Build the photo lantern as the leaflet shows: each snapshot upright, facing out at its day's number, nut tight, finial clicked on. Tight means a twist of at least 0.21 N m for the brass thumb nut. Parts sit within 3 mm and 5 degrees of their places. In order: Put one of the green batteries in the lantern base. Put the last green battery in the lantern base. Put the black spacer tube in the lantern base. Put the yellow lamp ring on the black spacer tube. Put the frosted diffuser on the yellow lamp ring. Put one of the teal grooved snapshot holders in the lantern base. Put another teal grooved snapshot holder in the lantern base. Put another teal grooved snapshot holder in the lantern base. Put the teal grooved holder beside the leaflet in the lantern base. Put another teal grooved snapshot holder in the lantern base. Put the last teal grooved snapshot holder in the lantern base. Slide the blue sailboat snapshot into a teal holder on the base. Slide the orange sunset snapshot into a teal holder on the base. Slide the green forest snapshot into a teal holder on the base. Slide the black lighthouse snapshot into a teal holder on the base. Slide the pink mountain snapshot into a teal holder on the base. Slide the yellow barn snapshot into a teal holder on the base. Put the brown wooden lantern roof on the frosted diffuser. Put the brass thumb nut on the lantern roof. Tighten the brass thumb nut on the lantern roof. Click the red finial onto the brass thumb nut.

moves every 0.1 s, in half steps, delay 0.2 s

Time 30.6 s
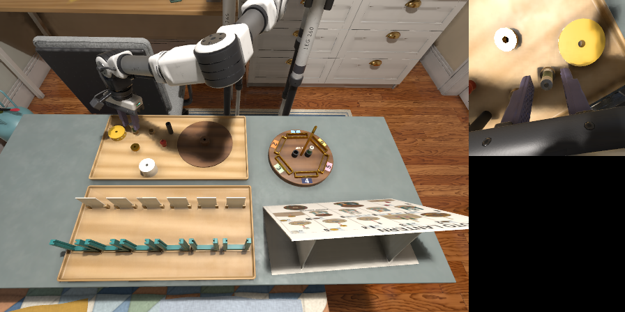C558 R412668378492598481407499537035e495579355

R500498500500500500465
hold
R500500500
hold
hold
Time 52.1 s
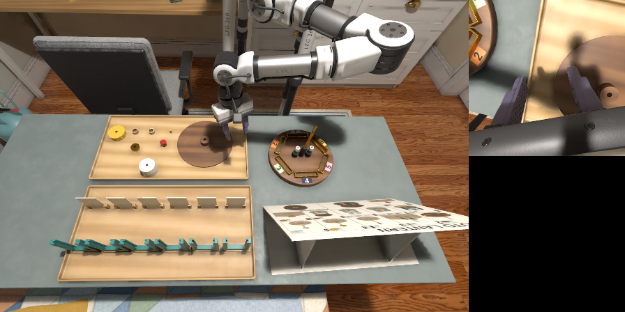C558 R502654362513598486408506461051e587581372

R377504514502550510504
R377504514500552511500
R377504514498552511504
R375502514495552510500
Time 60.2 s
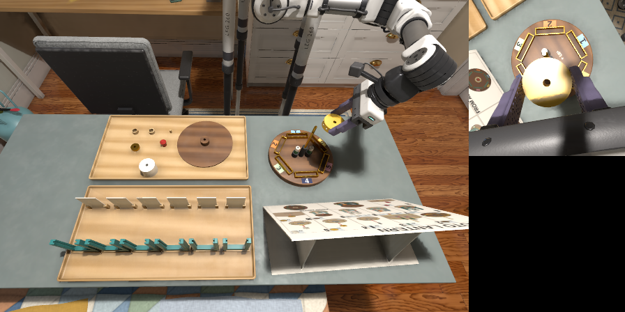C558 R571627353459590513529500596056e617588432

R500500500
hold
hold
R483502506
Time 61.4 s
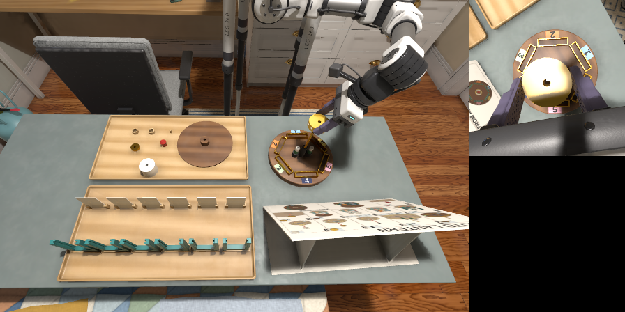C558 R562630355461591511528501596056e617590433

R500510500
R500508500
hold
hold
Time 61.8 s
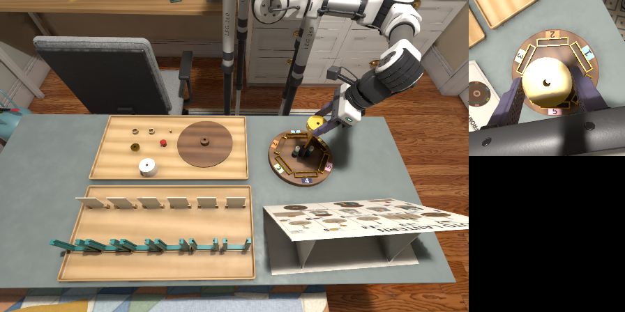C558 R561631355461591511528501596056e617591433

hold
R500516500
R500534500
R500550500e499516503
R500560500e499520503
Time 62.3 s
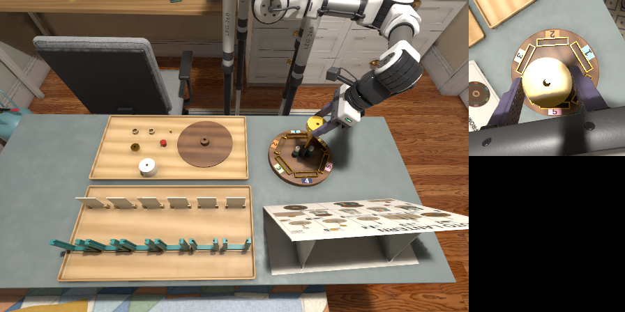C558 R561633356461591511528501596056e617592433

R500566500e498532505
R499564498e496532501
R500554500e497524503
R502548499e497526503
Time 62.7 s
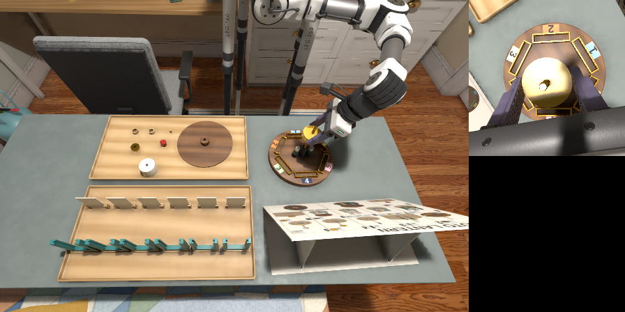C558 R561645356460591511529501596056e617597434

R502538499e497522503
R500530500e498512501
R500520500e498510501
R500512500e500504500
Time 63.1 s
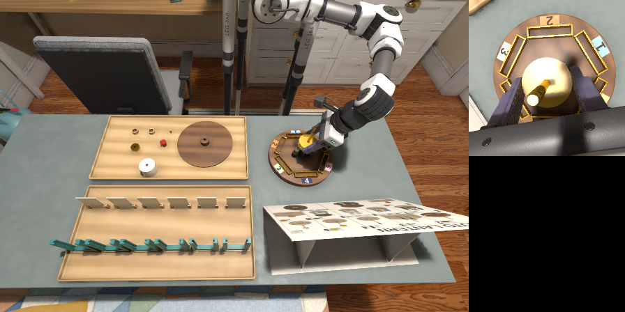C558 R561655356460591511529501596056e616602434

Re500502500
hold
hold
R500502500500500500514
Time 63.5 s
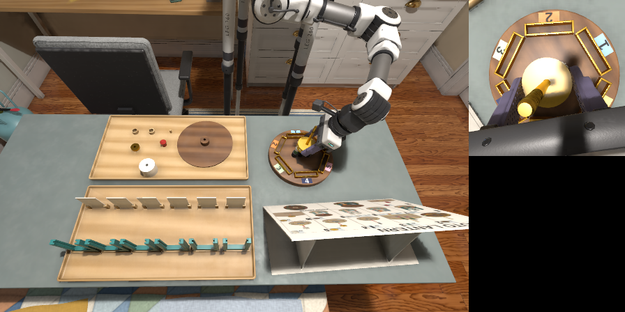C558 R561658356461591511528501596056e616604434

hold
hold
hold
hold
R500500500
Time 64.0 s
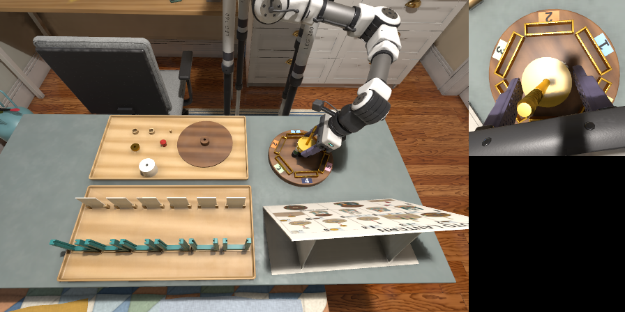C558 R561658355461591511528501596070e616604434

R500496500
R500488500
R500476500
R500468500
R496454500499502498500
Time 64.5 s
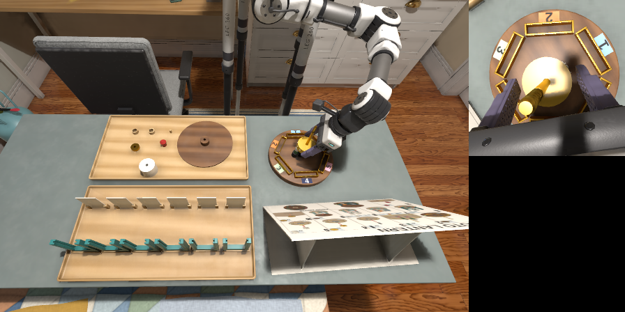C558 R561657355461591511528501596070e616603434

R489438498497508499500
R464438494495514498500
R428454490494520496500
R400478488492522495500
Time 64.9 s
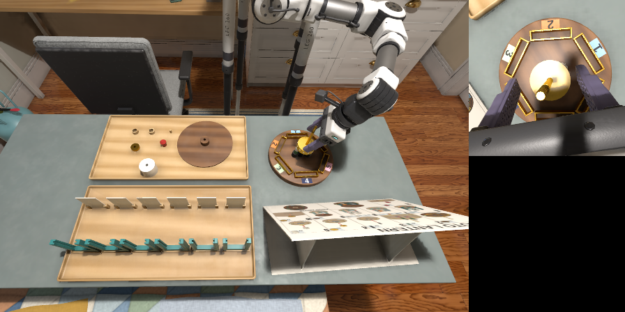C558 R560648355462592511531502595070e616598433

R386498485491524493500
R382510486491526493500
R381514485492526495500
R383514484493526494500
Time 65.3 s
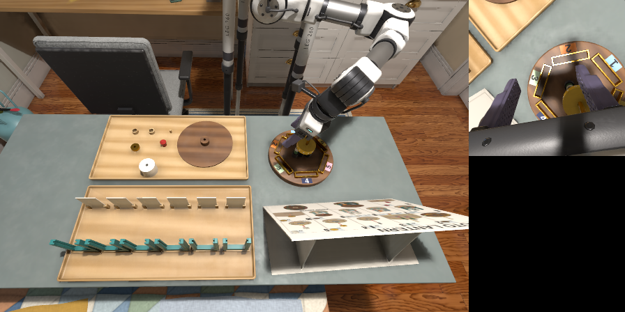C558 R541642353467594511545505589070e615594419

R381512485493526494500
R382512486494526496500
R382512486494526496500
R383512484493526494500
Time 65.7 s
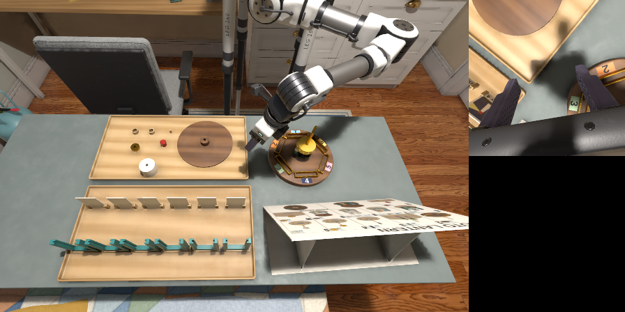C558 R516644350475596512562507578070e605592395

R383512484493524494500
R382512486494524496500
R382512486496526495500
R383512484496528495500
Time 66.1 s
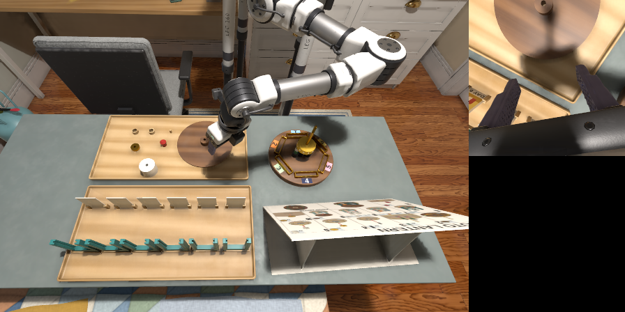C558 R491647346481597513576506565070e587591372

R383512484496526495500
R383512484496526495500
R384512486496526495500
R390512485499524496500
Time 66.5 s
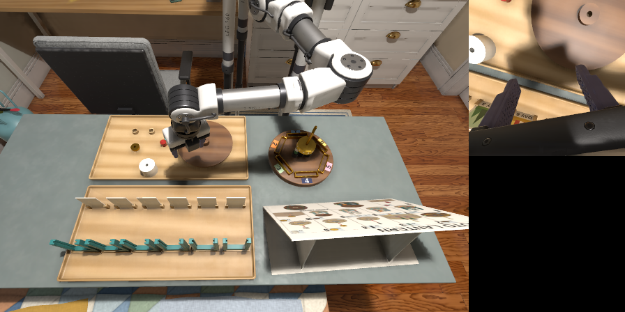C558 R466650343488598513587504548070e561590356

R401512486499522496500
R419520490499520496500
R441534492497516497500
R466544494497512499500
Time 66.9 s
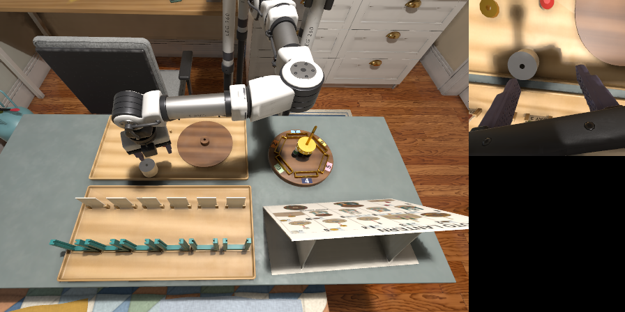C558 R442652340494599514595501532070e535590349

R485546495
R497536499
R502518499
R502506499
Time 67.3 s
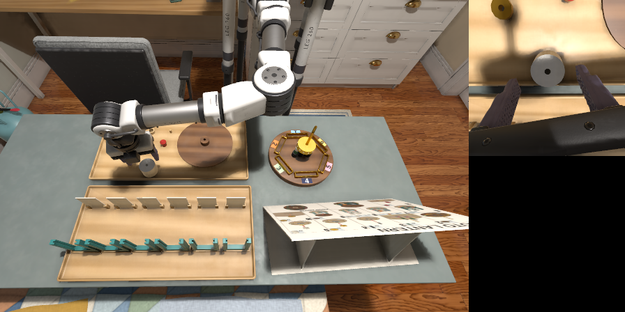C558 R434661339497599513597500523070e524594349

hold
hold
hold
R499518503
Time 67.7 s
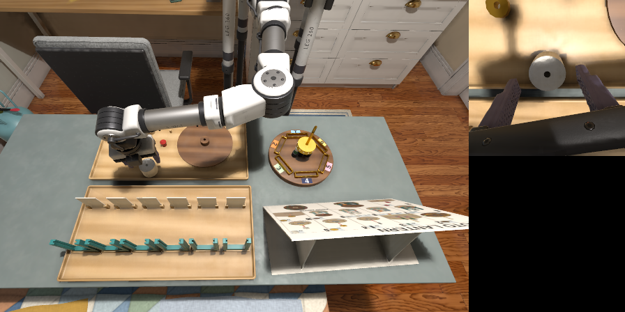C558 R434663339497599513597500523070e524595349

R500538504
R500544504
R500534500e499522503
R500518500e499520503
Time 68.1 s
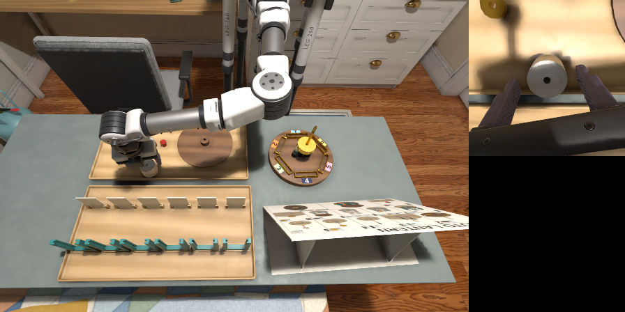C558 R434668340497599513597500523070e524597349

R500506500e503506501
hold
R500500500500500500460
R500500500500500500460
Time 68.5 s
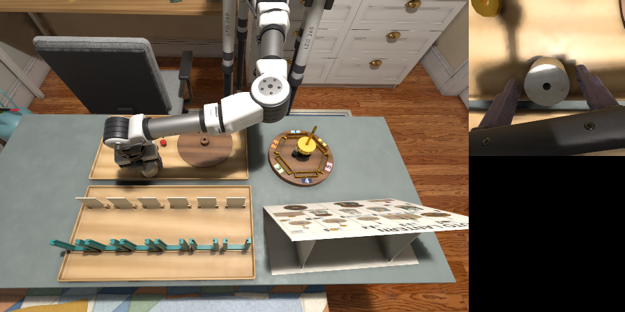C558 R434672340497599513597500523070e524600350

R500500500500500500460
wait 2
R500500500500500500460
R500500500500500500460
R500500500500500500490
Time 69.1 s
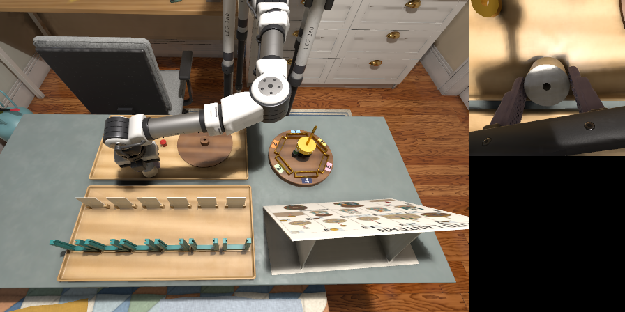C558 R434672340497599513597500523046e524600350

R500500500500500500490
R500500500500500500490
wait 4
R500490500
R500480500
R500470500
R502460499
R508440499502502499500
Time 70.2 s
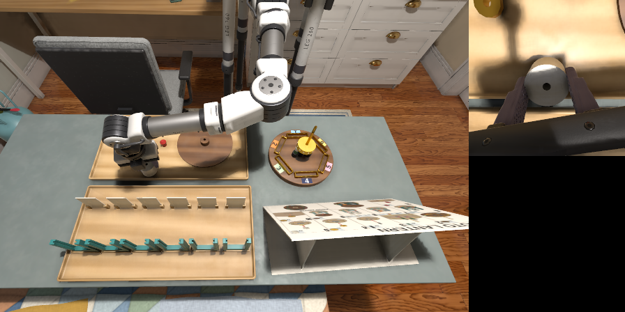C558 R434670340497599513597500523046e524599349

R522424501502504499500
R555422503500506500500
R589432505500508500500
R613446505500510500500
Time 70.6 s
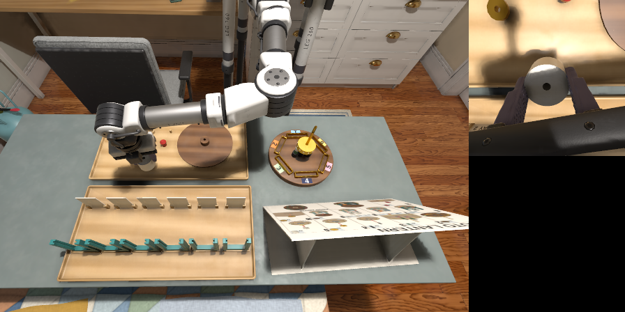C558 R436658340497599514598500522046e526593349

R624458505502510499500
R627464508502510499500
R629466508502510499500
R629466508502508499500e611488546
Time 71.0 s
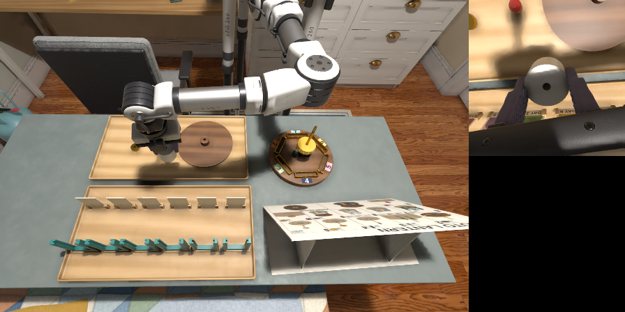C558 R457646341497599513599501515046e548586351

R628466506501508497500e605492553
R628466506501510497500e604488562
R629464508502510499500e601490569
R629464508500510500500e592488575
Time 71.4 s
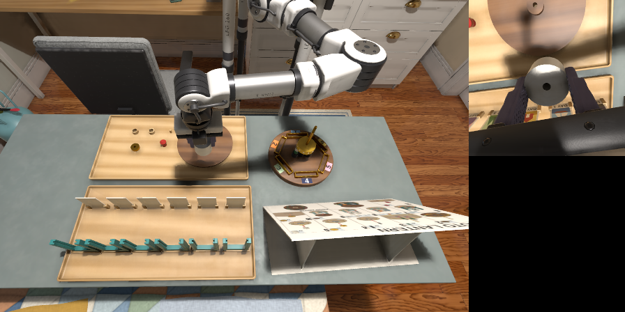C558 R484638342499599513600500509046e572583361

R627466508500510500500
R626466506502510499500e578464588
R628464506502510499500e569454594
R628464506500510500500e560454597
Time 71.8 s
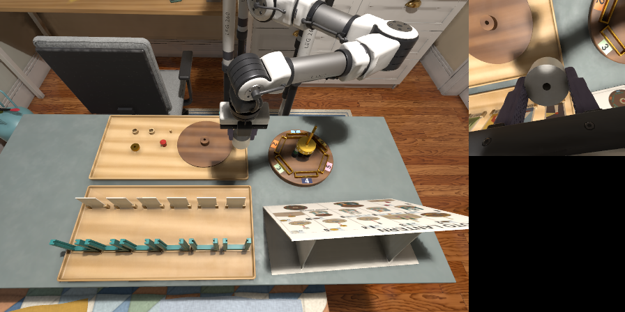C558 R511631344499599513600500502046e592581377

R624466507500508500500e549452597
R615468506500508500500e539464588
R605470506500508500500
R591482504500506500500e522492560
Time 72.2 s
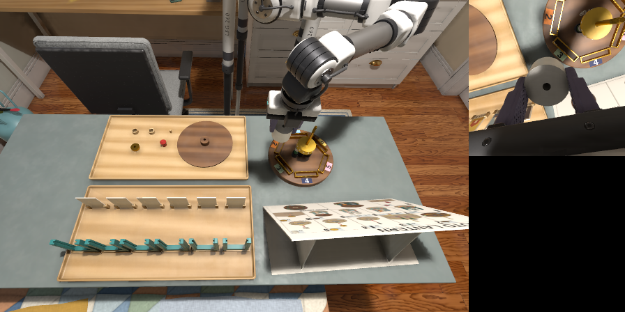C558 R538623345500599513600500495046e605571398

R579496505501506497500e513474553
R550516503e506478534
R523530500
R508526499500502500500
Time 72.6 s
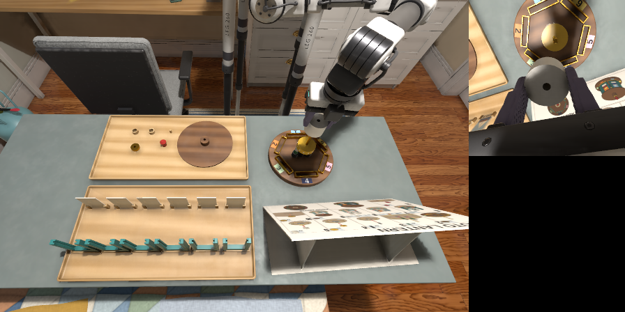C558 R558619347501599514599500490046e611568412

R502512499
hold
hold
hold
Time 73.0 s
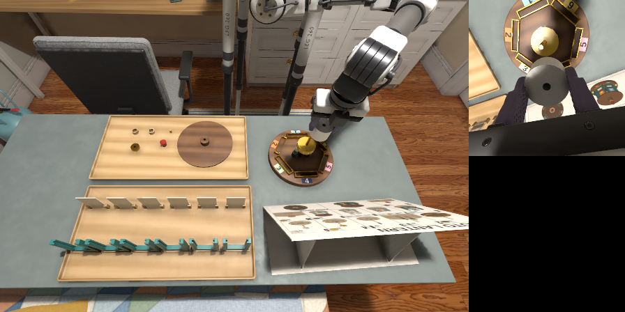C558 R561624347502599514599500488046e611568414

R502500516
R504502533
R504502539
R504502535
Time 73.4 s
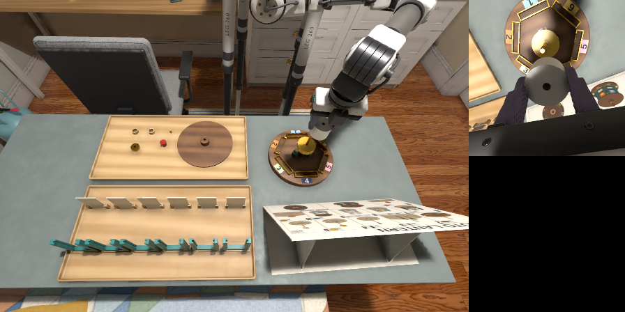C558 R562624349502599514599500488046e611568415

R503508525
R501512515
R500510506
R500508500
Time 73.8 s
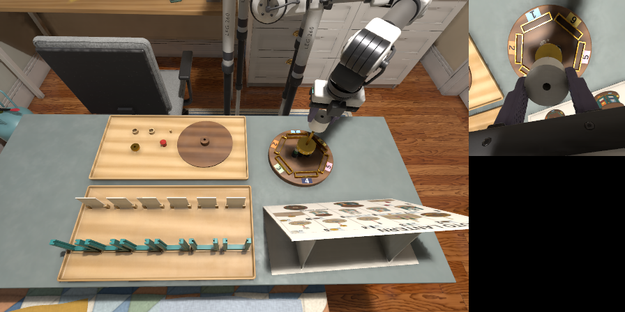C558 R562626355502599514599500488046e613569421

R500510500
R500510500
R500506500
hold
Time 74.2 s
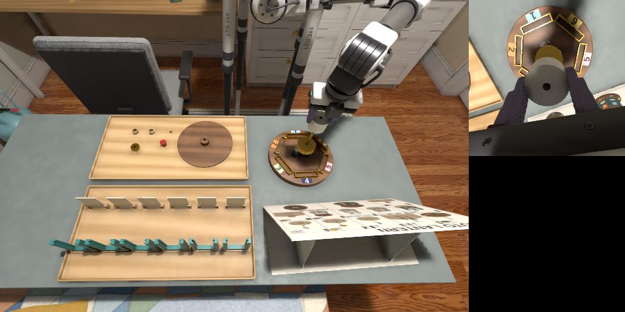C558 R562628356502599514599500488046e614570422

hold
R500518500
R500538500
R500556500
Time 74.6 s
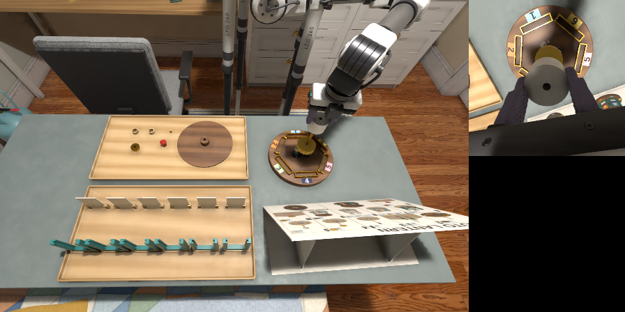C558 R562628356502599514599500488046e614570422

R500564500
R500562500
R500554500
R500544500
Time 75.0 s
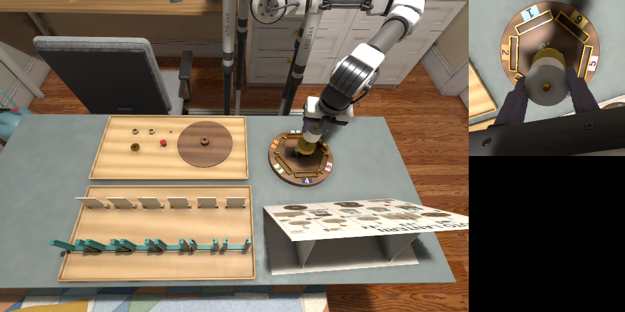C558 R562641356502599514599500488046e614576421

R500532500
R500520500
R500514500
hold
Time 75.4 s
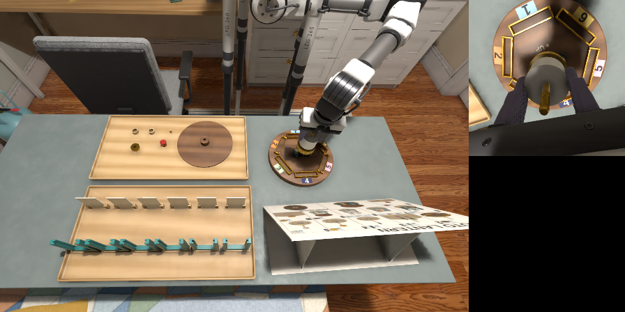C558 R562649356502599514599500488046e615581420

hold
R500502500500500500516
hold
hold
hold
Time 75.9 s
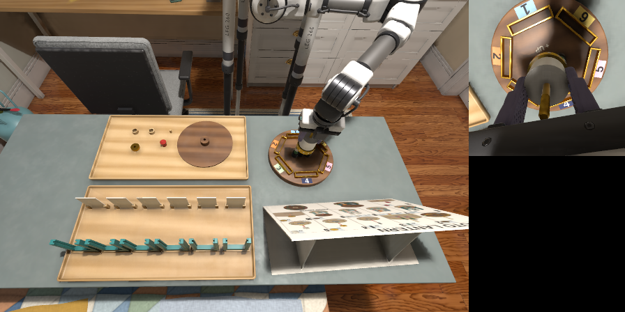C558 R562650356502599514599500488046e615581420

R500500500
hold
R500498500
R500492500
R500482500
R500472500
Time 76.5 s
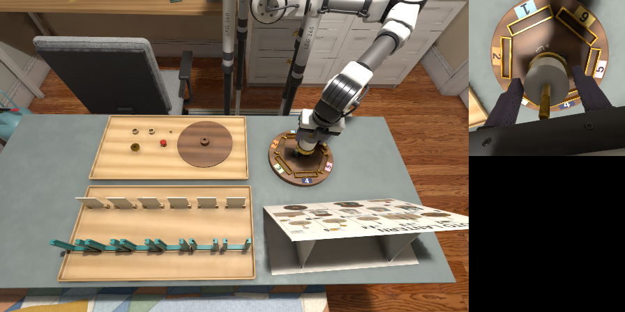C558 R562650356502599514599500488062e615581420

R500462500
R497442497500496500500
R490422491500492500497
R470416471499480503500
